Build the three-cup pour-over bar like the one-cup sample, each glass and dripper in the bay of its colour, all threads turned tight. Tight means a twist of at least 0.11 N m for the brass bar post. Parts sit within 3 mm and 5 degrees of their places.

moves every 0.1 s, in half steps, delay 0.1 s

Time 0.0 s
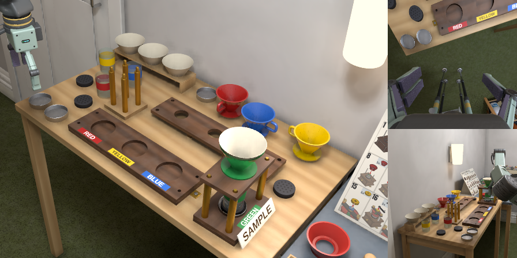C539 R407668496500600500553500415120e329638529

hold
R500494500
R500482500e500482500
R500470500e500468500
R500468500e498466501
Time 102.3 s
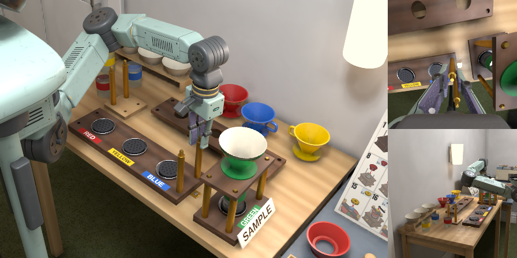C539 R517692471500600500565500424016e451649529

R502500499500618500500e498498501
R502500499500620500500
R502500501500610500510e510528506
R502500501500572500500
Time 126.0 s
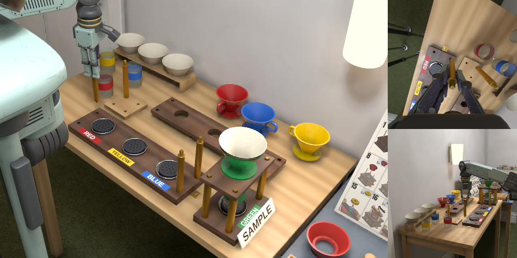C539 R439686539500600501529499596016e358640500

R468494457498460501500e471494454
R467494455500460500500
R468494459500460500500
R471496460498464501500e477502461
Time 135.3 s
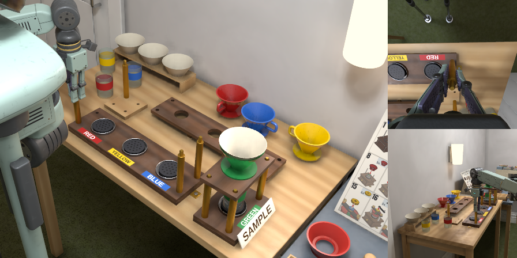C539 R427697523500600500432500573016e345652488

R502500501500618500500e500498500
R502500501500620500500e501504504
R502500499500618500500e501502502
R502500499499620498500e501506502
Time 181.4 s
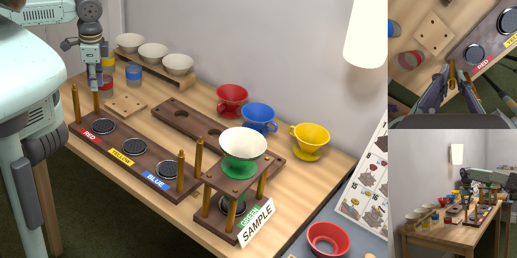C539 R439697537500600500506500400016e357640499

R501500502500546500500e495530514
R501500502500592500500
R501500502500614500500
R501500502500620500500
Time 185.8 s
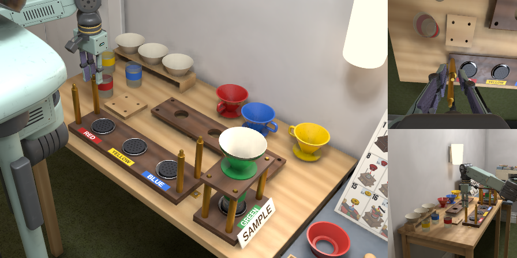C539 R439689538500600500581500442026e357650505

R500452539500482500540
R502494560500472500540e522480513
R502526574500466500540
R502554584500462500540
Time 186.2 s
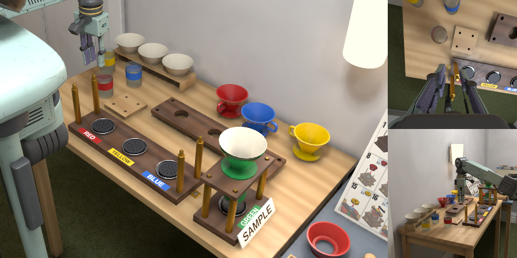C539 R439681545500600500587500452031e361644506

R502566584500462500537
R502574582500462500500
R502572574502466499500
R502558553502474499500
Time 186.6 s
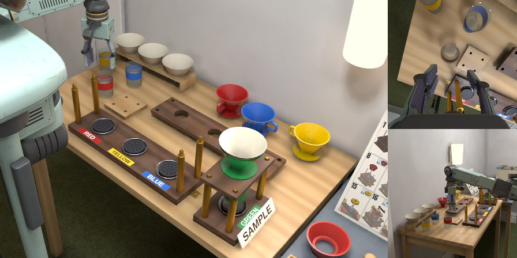C539 R440695564500600499598500479070e366648512

R501540533502484499500
R500518515
hold
hold
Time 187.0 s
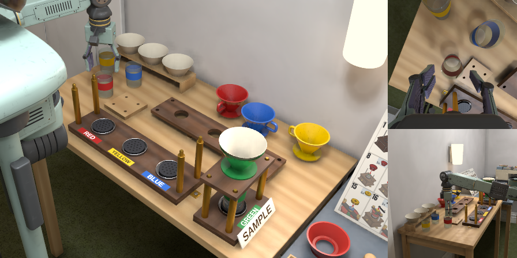C539 R440702570500600499599500489076e368652516

R500502500
hold
hold
R499510498
R499522498
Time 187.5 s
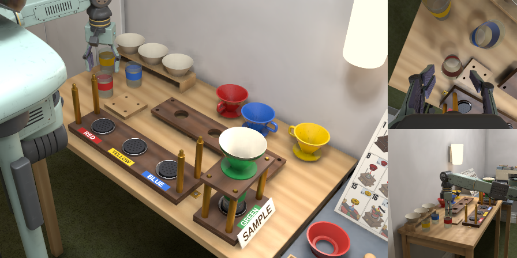C539 R440702570500600500599500489076e368652516

R499540498
R500552500
R500546500
R500532500
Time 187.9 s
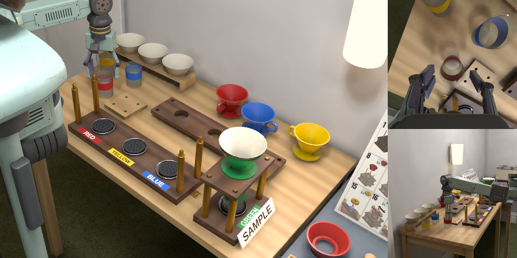C539 R440709570500600500599500489076e367655516

R500514500
hold
hold
R500500500500500500475
hold
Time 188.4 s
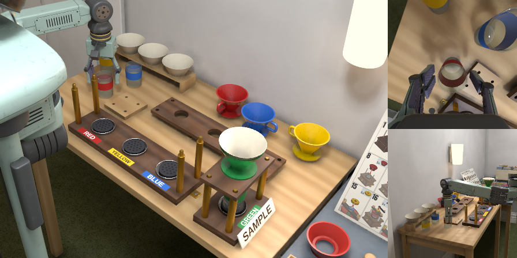C539 R440714570500600500599500489076e367657516

hold
hold
hold
hold
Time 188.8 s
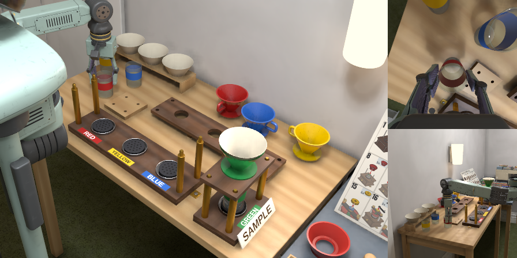C539 R440714570500600500599500489055e367657516

hold
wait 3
R503486497
R510470491
R525444477
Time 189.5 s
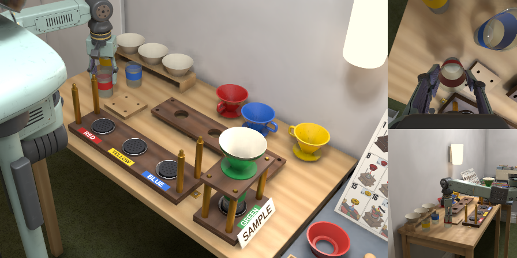C539 R440712569500600500599500489055e367657516

R537428461
R548426439
R554434423
R548444410e509454489
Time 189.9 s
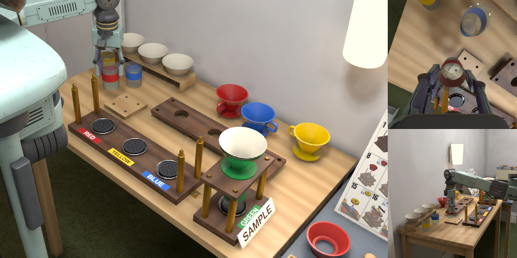C539 R448698560500600500599500489055e369650516

R536446405
R518448398
R499458399
R483482401
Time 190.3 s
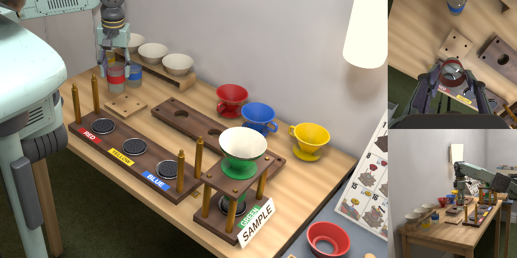C539 R454688540500600501599500489055e370641513

R474510412
R470546427
R472566443e462526473
R476564459
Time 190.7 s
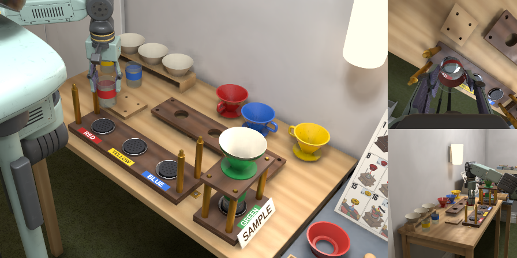C539 R449692523500600500599500489055e362641506

R485540477
R493520489
hold
hold
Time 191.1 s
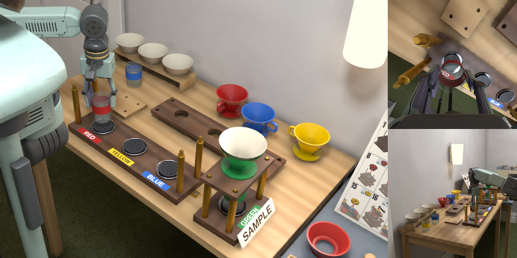C539 R446700519500600500599500489055e358645503

hold
R500506500
R500514500
R498522501
R498524501
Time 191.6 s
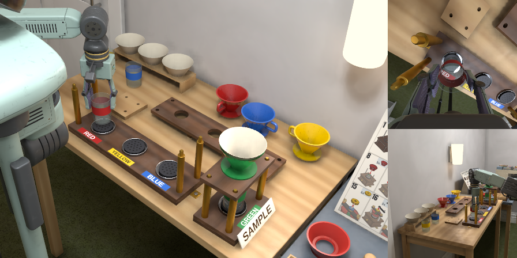C539 R446700519500600500599500489055e357646503

R500520500
R500514500
R500508500
hold
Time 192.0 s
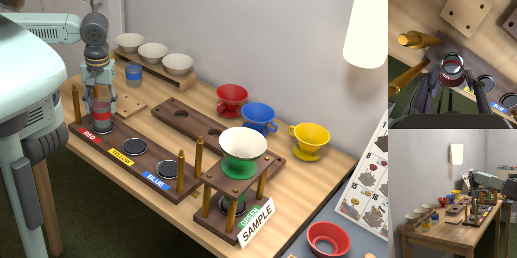C539 R446705519500600500599500489055e357648503

hold
R500500500500498500515
hold
R500500500500500500500
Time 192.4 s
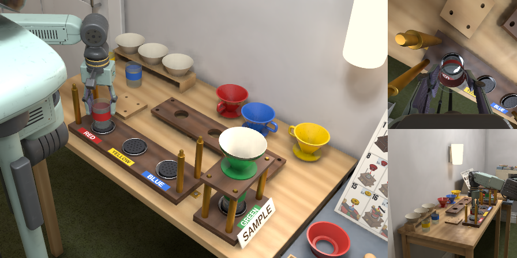C539 R446706519500600500599500489056e357648503

hold
hold
hold
R500492500
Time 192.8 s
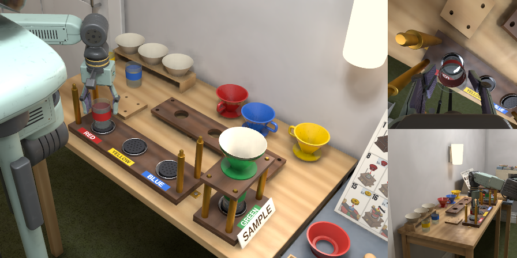C539 R446706519500600500599500489070e357648503

R501480502
R502456506
R503432510
R506412521500498500500e515460496
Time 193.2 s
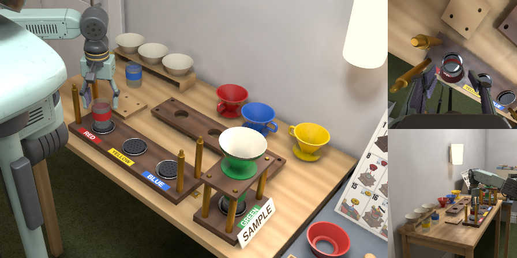C539 R446701519500600500599500489070e357646503

R508404537e525454501
R514418558500496500506
R520438580500494500500e543486536
R522466596501492502500e548502547
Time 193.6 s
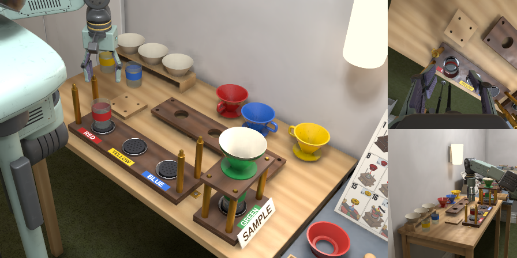C539 R448681528501600500600499492074e362639504

R525494605501492502500e548508547
R525516607500492500500e548510545
R525532605502492499500
R522544602502492499500
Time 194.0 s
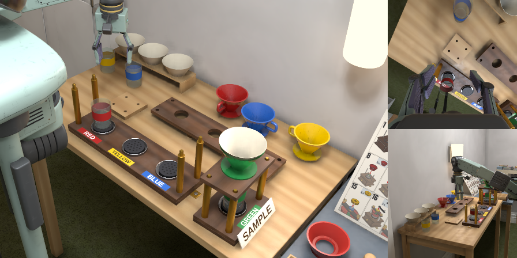C539 R453680549500600499600500497076e372640513

R521550600502494501500
R523552598502494501500
R524552595504492499500
R521554594504492499500
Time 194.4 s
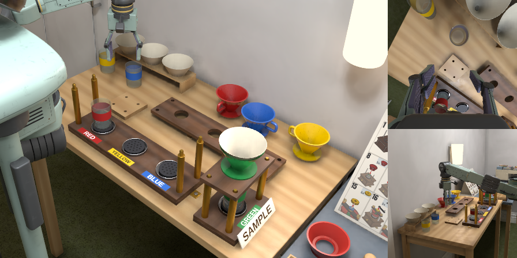C539 R457689567500600499600500501076e382645522

R518556588502494499500
R516552572502496501500
R511538547502496501500
R507520525
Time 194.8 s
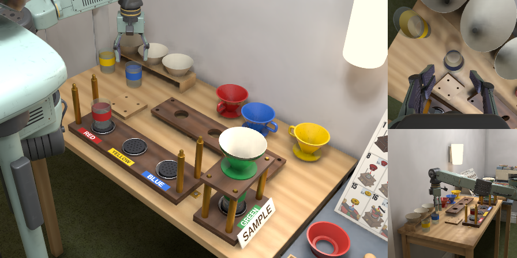C539 R462700585500600499600500506076e392651529

R501510512
hold
hold
hold
R502510499
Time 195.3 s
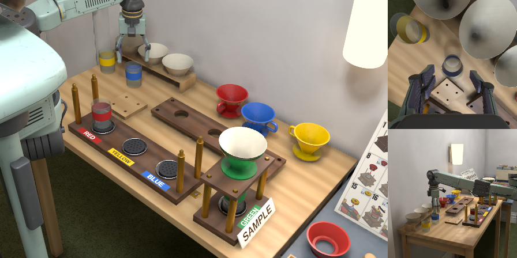C539 R462702588500600500600500507076e394652530

R502522499
R500542500
R500552500
R500546500
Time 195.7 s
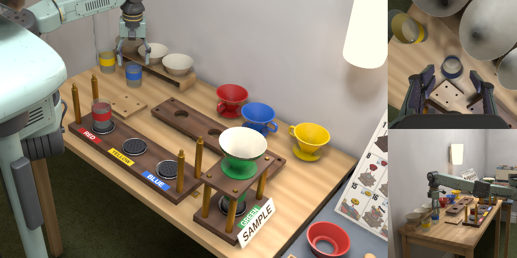C539 R462706588500600500600500507076e393654530

R500530500
hold
R500506500
R500500500
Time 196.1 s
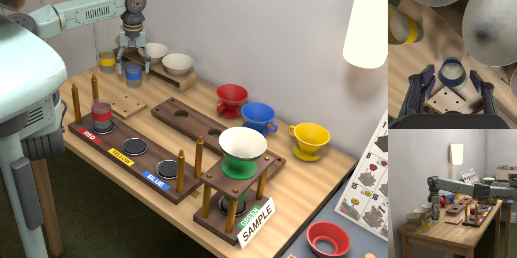C539 R462713587500600500600500507076e392658531

R500500500500500500475
hold
R500500500
hold
hold
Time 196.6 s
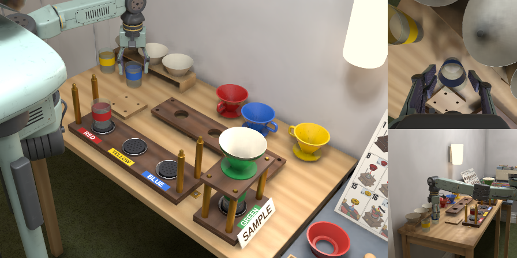C539 R462713587500600500600500507066e392658531

hold
hold
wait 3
R501486496
R505470486
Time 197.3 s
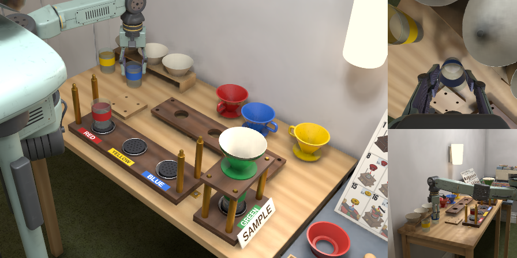C539 R462713587500600500600500507055e392658531

R511450466
R518444443
R527450418
R531462400
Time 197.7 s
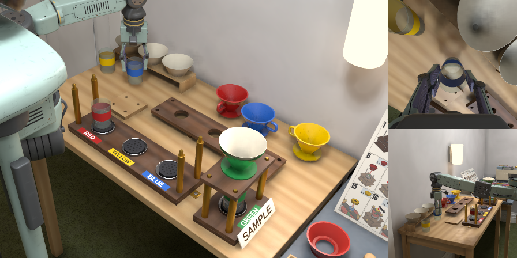C539 R464705581500600500600500507055e391653529

R534476391
R534480389
R534484391e495474489
R536486391
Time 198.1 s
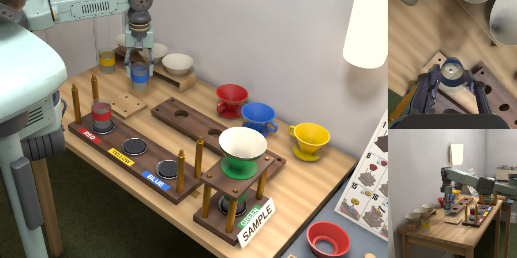C539 R470700563500600501600500507055e388648526

R538488388
R537494386
R535496387
R536498391e529508515
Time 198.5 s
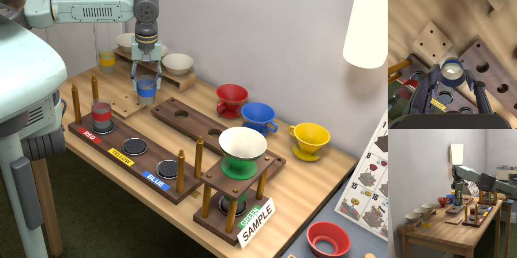C539 R477697540500600501600500507055e389643525

R538498388e538510519
R538500388e545496515
R535500387e555500518
R536500389e566512523
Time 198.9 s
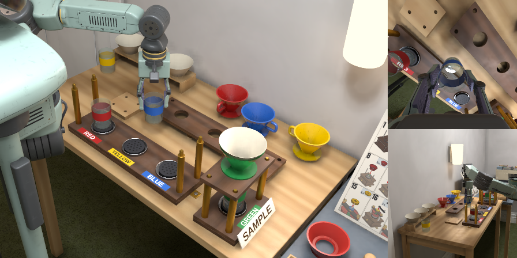C539 R485697514499600501600500507055e396642527

R536502389e575500517
R538502388e585500516
R535506393e593508514
R531512402e589504507
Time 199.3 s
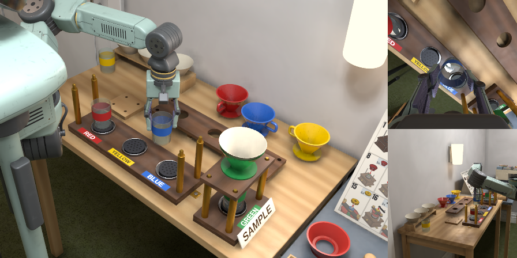C539 R492697495499600501600501507055e412642531

R526512427
R516508452
R506504478
R502502493
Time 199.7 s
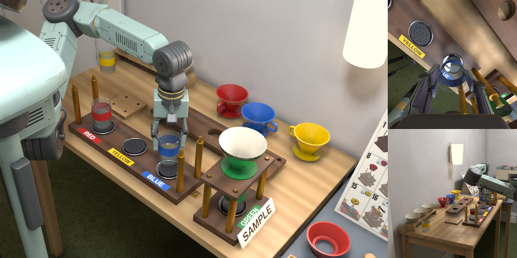C539 R498699476499600500600500507055e426641531

hold
hold
R501506502
R501514502
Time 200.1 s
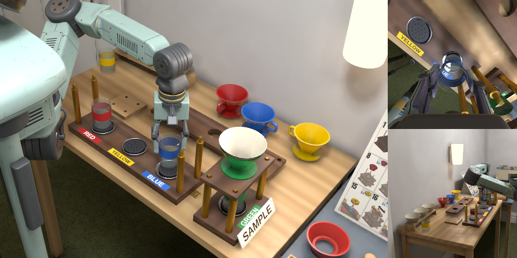C539 R498700475500600500600500507055e427641531

R500522500
R502524499
R500520500
R500514500
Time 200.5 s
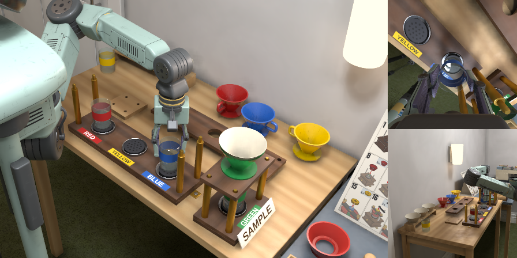C539 R498704475500600500600500507055e428643532

hold
R500502500
hold
hold
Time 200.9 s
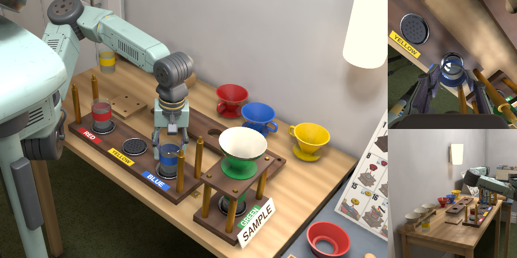C539 R498705475500600500600500507055e428644532

R500500500500500500515
hold
hold
hold
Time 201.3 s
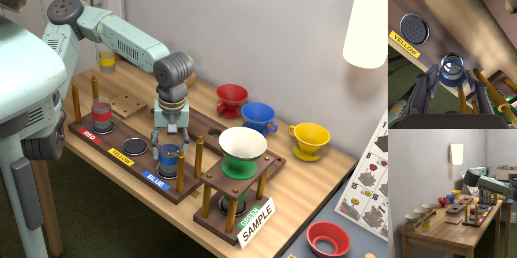C539 R498705475500600500600500507063e428644532

hold
hold
R500492500
R500478500
R499460502
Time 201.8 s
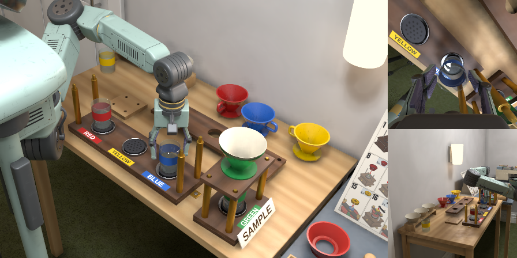C539 R498705475500600500600500507070e428644532

R496448507500498500500
R488454524500492500500
R477476552500484500500
R465498576500476500506
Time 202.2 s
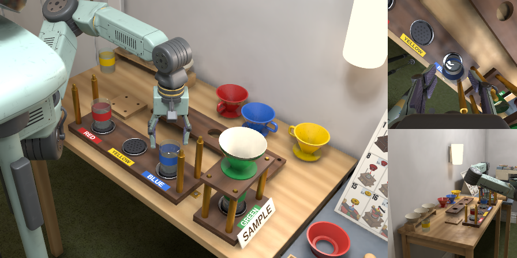C539 R497696477500600500600500509070e424641531

R456504595500470500500
R451506602500466500500
R451506609500464500500
R449506609501464502500
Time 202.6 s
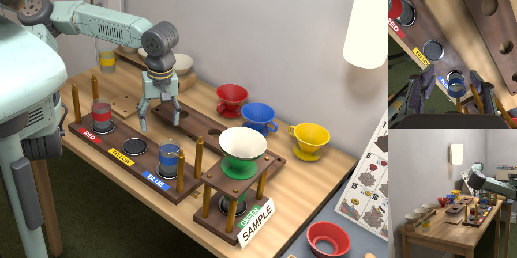C539 R490696492500600500597500525076e406645531

R450506607502466501500
R450506605502466501500
R450506607502466499500
R452506606502466499500
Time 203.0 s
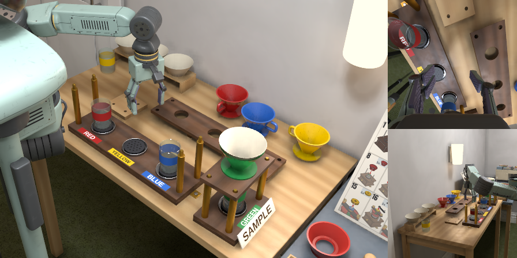C539 R478697518500600499586500552076e389650527

R450506607501466502500
R452506606501466502500
R451506609502466501500
R452506606502466501500
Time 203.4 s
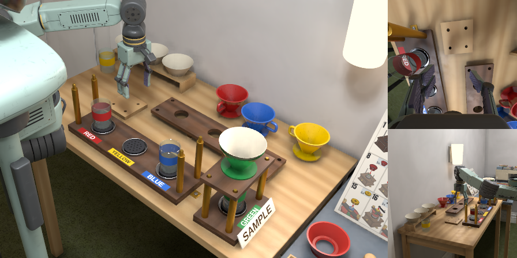C539 R468698540500600499570501571076e380652524

R450506607502466499500
R452506604502466499500
R451506609502466499500
R452506606502466501500
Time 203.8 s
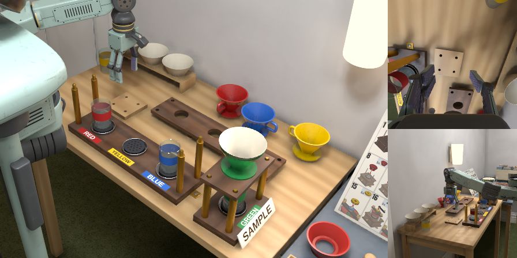C539 R458700562500600499551500586076e377654523

R453506608502466501500
R451506609502466501500
R451504609502466499500
R454506606502466499500
